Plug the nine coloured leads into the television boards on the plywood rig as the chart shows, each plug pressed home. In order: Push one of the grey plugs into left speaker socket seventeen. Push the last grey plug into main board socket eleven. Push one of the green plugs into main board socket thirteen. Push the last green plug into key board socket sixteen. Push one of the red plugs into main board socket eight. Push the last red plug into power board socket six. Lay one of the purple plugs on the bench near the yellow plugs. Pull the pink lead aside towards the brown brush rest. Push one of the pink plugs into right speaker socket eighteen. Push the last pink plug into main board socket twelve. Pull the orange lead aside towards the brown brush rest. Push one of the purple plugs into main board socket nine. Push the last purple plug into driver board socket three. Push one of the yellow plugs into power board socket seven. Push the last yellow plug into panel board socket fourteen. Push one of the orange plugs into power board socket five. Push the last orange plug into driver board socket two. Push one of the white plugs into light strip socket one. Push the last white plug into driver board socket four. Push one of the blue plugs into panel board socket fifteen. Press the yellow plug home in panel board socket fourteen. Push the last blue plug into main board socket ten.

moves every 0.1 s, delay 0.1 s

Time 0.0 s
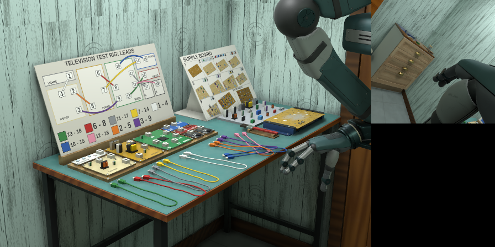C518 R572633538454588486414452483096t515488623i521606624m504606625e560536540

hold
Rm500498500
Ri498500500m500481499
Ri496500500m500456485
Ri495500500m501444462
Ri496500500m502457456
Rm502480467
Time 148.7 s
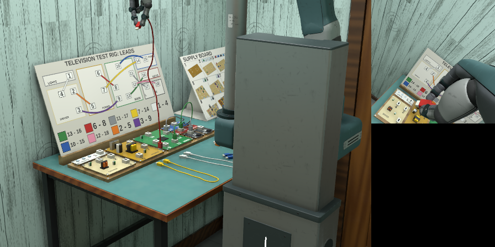C518 R467551636492599491423500564003t516534624i516558626m507545563e572494580

hold
hold
hold
hold
hold
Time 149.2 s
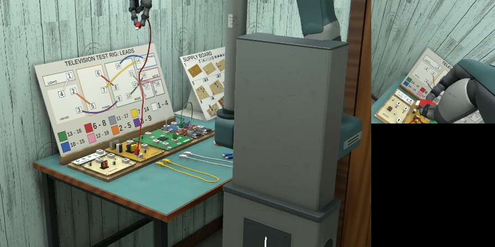C518 R467551636492599491423500564003t516534624i516558626m507545563e572494580

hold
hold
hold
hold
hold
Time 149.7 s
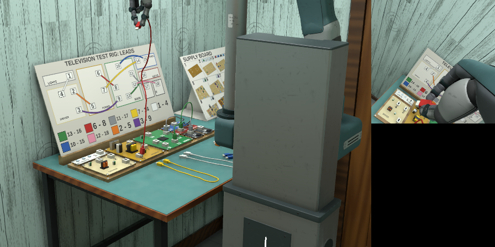C518 R467551636492599491423500564003t516534624i516558626m507545563e572494580

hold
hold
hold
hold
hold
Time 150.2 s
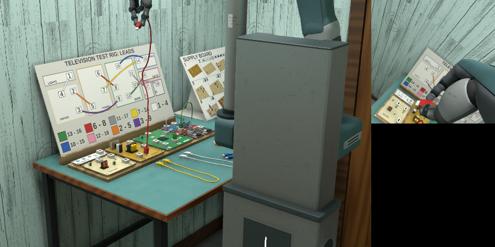C518 R467551636492599491423500564003t516534624i516558626m507545563e572494580

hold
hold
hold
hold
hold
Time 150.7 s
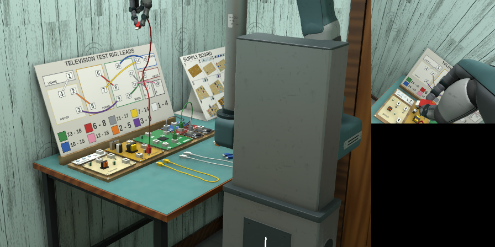C518 R467551636492599491423500564003t516534624i516558626m507545563e572494580

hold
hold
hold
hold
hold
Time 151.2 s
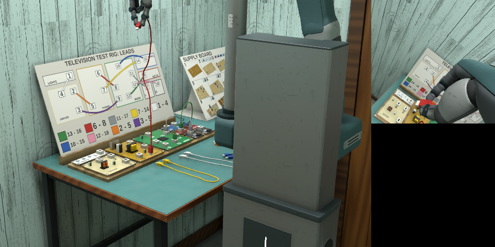C518 R467551636492599491423500564003t516534624i516558626m507545563e572494580

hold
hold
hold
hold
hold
